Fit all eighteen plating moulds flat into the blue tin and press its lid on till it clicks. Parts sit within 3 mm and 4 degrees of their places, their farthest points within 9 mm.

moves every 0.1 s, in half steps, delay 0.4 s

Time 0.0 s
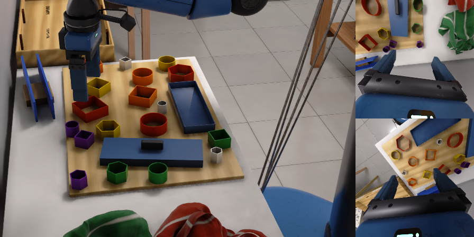C532 R485636618500600500489500401094e560603630 L456646509500600500489500401094e535597521

hold
B502498505
B507492519
B515484537
B521477551
B525473560
B526472562
L498500502 B524474559
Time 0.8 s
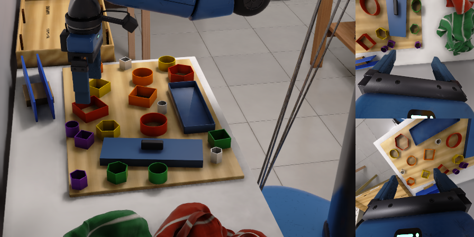C532 R483636615500600500493500400094e558603631 L458645505500600500493500400094e535597521

B520479549
R505496495 B514486535
B506494517
hold
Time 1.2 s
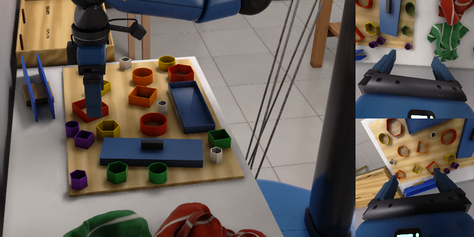C532 R467637605500600500511500401094e540603633 L463646493500600500511500401094e537597522

hold
hold
hold
hold
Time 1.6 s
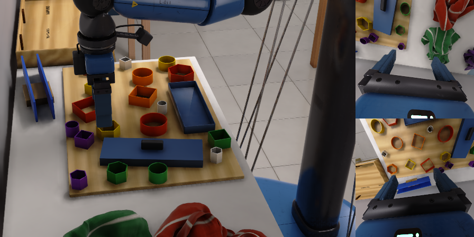C532 R461637598500600500520500402094e528603633 L467646487500600500520500402094e538597522

hold
hold
hold
hold
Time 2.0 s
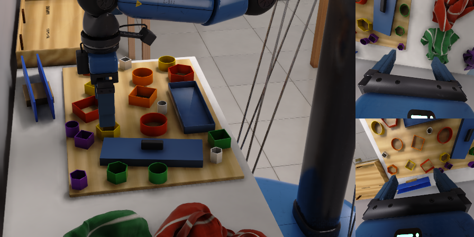C532 R462636598500600500520500402094e529603633 L468645486500600500520500402094e539597522

R502500501 L502500501
R500508500e500510500 L500508500e500510500
R500522500e500522500 L500522500e500522500
R500534500e500534500 L500534500e500534500
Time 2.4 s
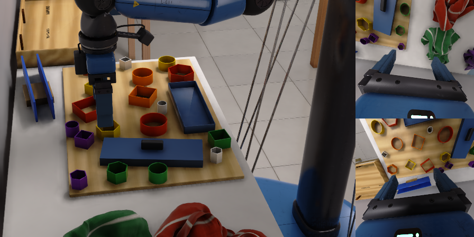C532 R462636598500600500520500402094e529603633 L467646487500600500520500402094e538597522

R500544500e502540501 L500544500e500540500
R500550500e502542501 L500550500e500542500
R500546500e502542501 L500544500e500540500
R500542500e502540501 L500542500e500540500
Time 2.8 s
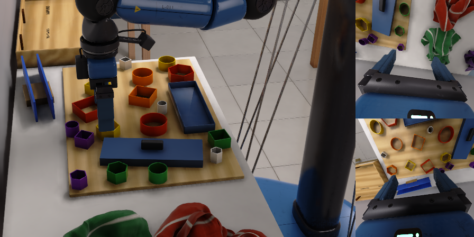C532 R462640598500600500520500402094e529605633 L467649487500600500520500402094e538599522

R500536500e500540500 L500538500e500540500
R500536500e500540500 L500536500e500540500
R500538500e500540500 L500538500e500540500
R502542501e502540501 L500542500e500540500
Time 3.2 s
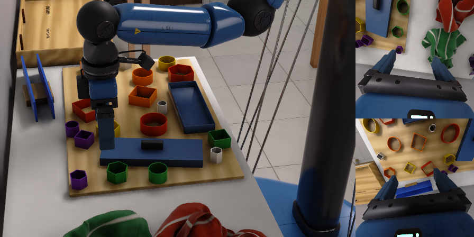C532 R462651598500600500520500402094e529614633 L467660486500600500520500402094e538608522

R502540501e500540500 L502540501e500540500
R500538500e500540500 L502536501e500540500
R500536500e498540499 L500536500e500540500
R500538500e500540500 L500538500e500540500
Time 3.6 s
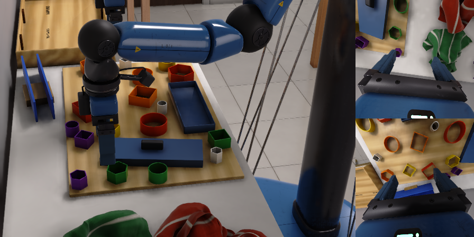C532 R462659598500600500520500402094e529623633 L467669486500600500520500402094e538617522

R500532500e498540499 L500534500e500540500
R500522500e496534499 L500522500e498534499
L500508500
hold
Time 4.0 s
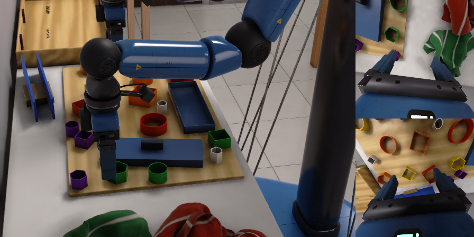C532 R462668598500600500520500402094e529632633 L467677487500600500520500402094e539626522

hold
hold
hold
R501508511500492500460 L514500510500508500460
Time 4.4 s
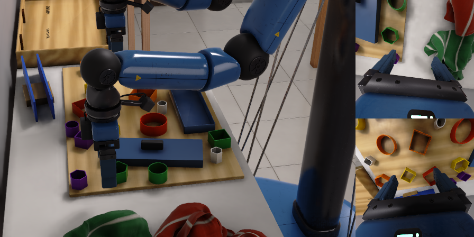C532 R462672598500600500520500402094e529639633 L467681486500600500520500402094e538633522

R501516523500486500460 L531500522500516500460
R503516539500482500460 L550502534500522500460
R505510552500480500500 L566502544500524500500
R504508560500478500460 L578506553500524500500
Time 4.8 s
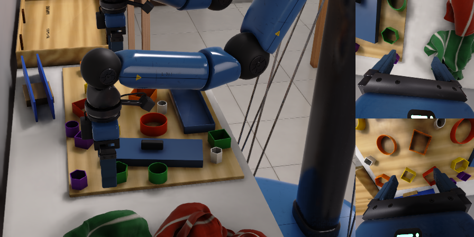C532 R462672599500600500520500402094e529638633 L468681487500600500519500402094e538632522

R505508566500478500460 L584508560501524498460
R502508568502480501471 L588512561501524498467
R502512568502480501500 L590514559500524500500
R504522568500480500500 L590516559500524500500
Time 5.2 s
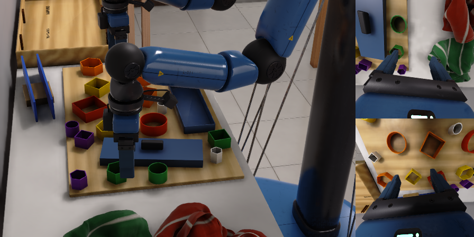C532 R462675606500600500532500405078e532640637 L477682493500600500504500400083e549638528

R504532568500480500500 L589518559501524498500
R504540568502478501500 L588522561501524498500
R504542568502478501500 L586524560501524498500
R503540559500480500500 L574522550500524500500
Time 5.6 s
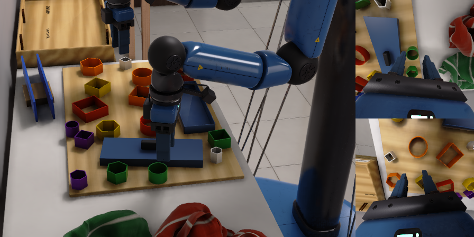C532 R463678623500600500549500413035e536641642 L499684508499600500483500401038e569644538

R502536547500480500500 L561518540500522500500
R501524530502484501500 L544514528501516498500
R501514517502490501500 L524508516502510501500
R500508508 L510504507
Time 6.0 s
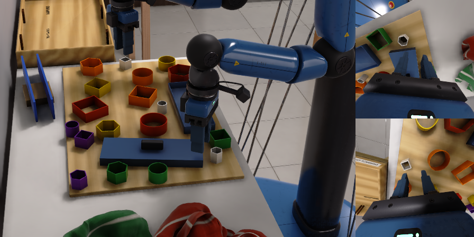C532 R464687638500600500563500422035e541643646 L518689521500600500465500406035e591643547

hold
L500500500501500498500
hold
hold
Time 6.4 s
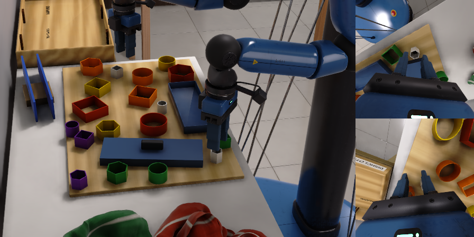C532 R464692644500600500570500429035e543643647 L527691527500600500455500411035e603641550

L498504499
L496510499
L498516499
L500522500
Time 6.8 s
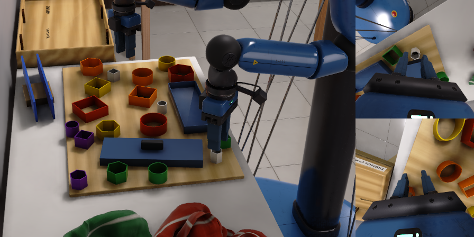C532 R464692644500600500570500429035e543643647 L527692527500600500455500411035e603641550

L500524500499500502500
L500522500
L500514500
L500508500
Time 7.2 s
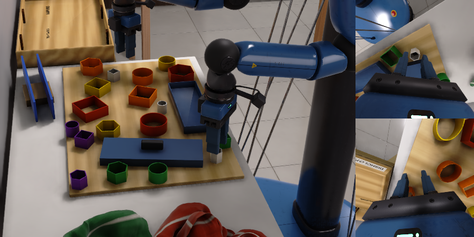C532 R464692644500600500570500429035e543643647 L526694527500600500455500411035e603641549

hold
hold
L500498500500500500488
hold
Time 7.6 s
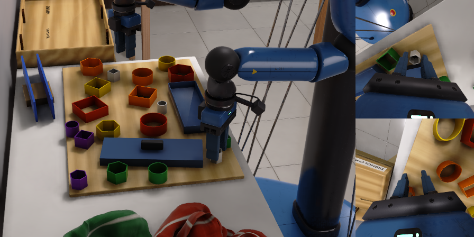C532 R464692644500600500570500429035e543643647 L526699527500600500455500411035e603641550

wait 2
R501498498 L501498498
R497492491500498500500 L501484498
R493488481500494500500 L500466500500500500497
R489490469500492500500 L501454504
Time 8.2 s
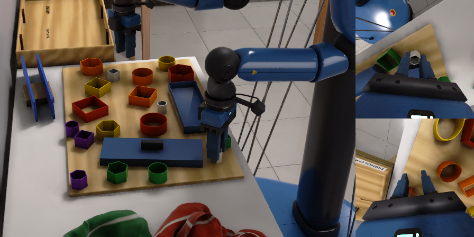C532 R464692644500600500570500429035e543643647 L526699527500600500455500411026e603641550

R485496460500490500500 L500450508500498500500
R482498450500490500500 L495462515
R481500446500492500500 L491478529501498498500
R484504451498492499500 L488490553500496500500
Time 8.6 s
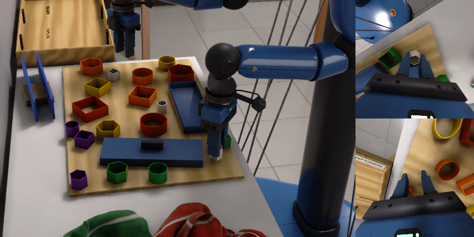C532 R463691643500600500571500430035e542643647 L526696527500600500455500411026e603641550

R487506460498492499500 L483496574500494500500
R491506474499492502500 L478498590500494500500
R494506486 L474498599500494500500
R498504493 L472500602502494501500
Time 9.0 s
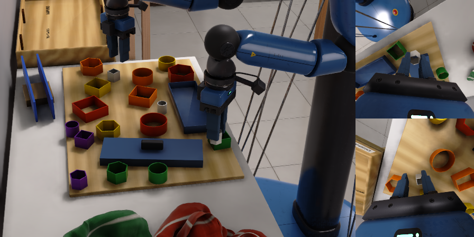C532 R459690632500600501576500436035e537642645 L525687530500600500456500410025e602641548

L474502605502494501500
L474502605502494501500
L474502603503494499500
L477506589503494499500
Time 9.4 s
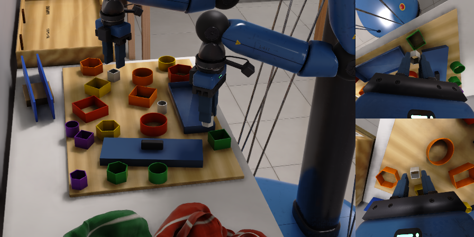C532 R457691625500600500580500440035e535641643 L521686549500600499460499408025e599642540

L482508572502494501500
L487508550
L491506531502498501500
L496504513
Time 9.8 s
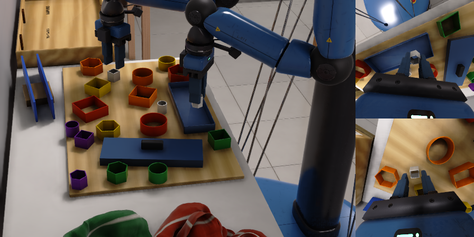C532 R457692625500600500580500440035e535641643 L515686572500600499464499407025e586644539

hold
hold
R498504499500506500500 L502506501
R497508497500510500500 L502514501
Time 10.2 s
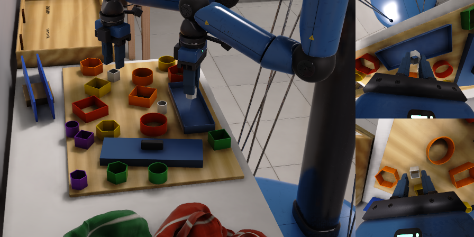C532 R457692625500600500580500439035e535641643 L512688584500600499467499405025e579644542

R497516497500508500500 L500524500
R498522499 L498530499500498500500
R500522500 L500530500
R502520501 L500526500500500500500
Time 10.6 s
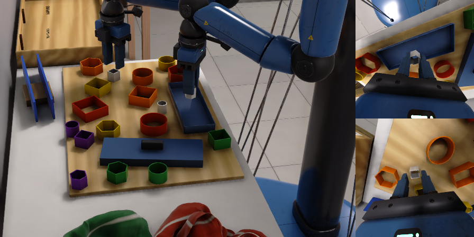C532 R457692625500600500578500438035e535641643 L512689584500600500468500405025e579644542

R500514500 L500518500
R500508500 L500510500
hold
R500500500
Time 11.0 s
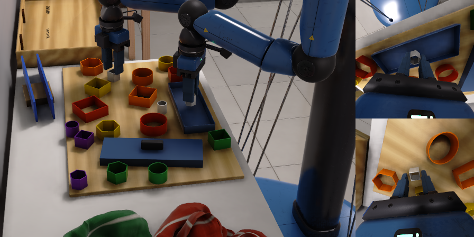C532 R457696625500600500576500435035e534641643 L512695584500600500468500405025e579644542

R500500500500500500488 L500500500500500500507
hold
hold
hold
hold
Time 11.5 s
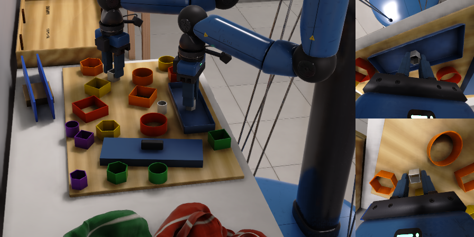C532 R457699625500600500576500435035e535641643 L512698584500600500468500405025e579644542

hold
R500496500 L500496500
R500484500500500500497 L502478501
R500468500 L498460499500500500511
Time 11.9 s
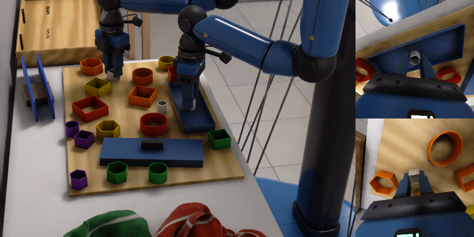C532 R457699625500600500576500435025e535641643 L512698584500600500468500405033e579644542

R503454499500502500500 L488464492
R507448498500506500500 L474478482
R514462494501510498500 L457490470500502500500
R522480490501512498500 L442496459
R538490485500518500500 L427496452
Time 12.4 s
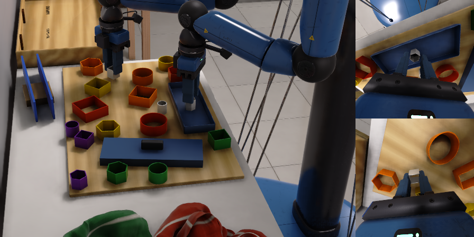C532 R457695625500600500576500435025e534641643 L512693584500600500468500405033e579644542

R555494477500522500500 L420498448
R567496473498524499500 L419500445500502500500
R574498471498524499500 L419500444
R577500467500524500500 L417498445
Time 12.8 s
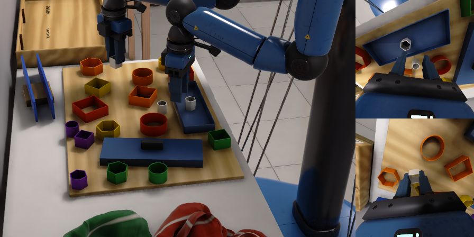C532 R460687623500600500572500430025e536641642 L503690578500600500467500406044e574644545

R577500467500524500500 L417498445497502501500
R577502469501524498500 L417500445
R577502469499524497500 L417500445
R577502467498524499500 L417500445
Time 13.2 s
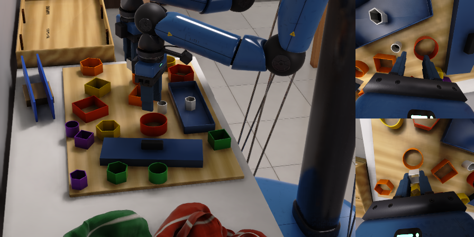C532 R474686618500600500558500419025e547644644 L484690566501600501466501406044e561642547

R577504469500524500500 L420502446499502502500
R567506473500524500500 L431504453
R553508477498522499500 L442504463
R536508484498518499500 L460504475
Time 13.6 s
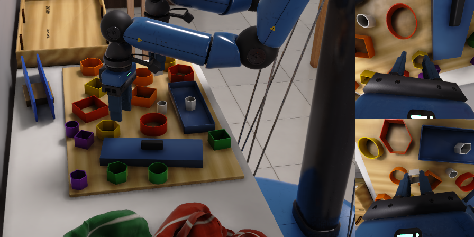C532 R491686611500600500542500409025e559644649 L466690554501600500466500406044e545638546

R521508492499512497500 L478504485
R509504497 L492504493
L496500499
hold
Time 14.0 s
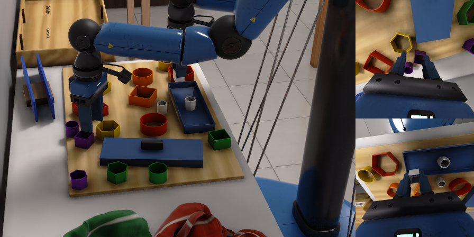C532 R505687604499600500525500403025e566644655 L450691543500600500465500406044e530630543

R500500500
hold
R500506500 L500504500500502500500
R501514498 L500510500
